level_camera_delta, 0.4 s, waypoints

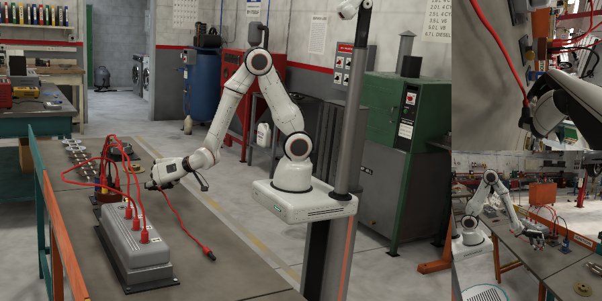R -242 689 1849, -34 66 67, -90 -4 -42, 2, tips 24 50 154, 26 81 156, 9 64 89, -14 61 80, -31 59 72. Base. Camera 1622, 2 26 96, 100 -6 0

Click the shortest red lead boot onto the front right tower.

R490452498448512508498t502514494i502487493m500499501r500500500l501500500 B500500500
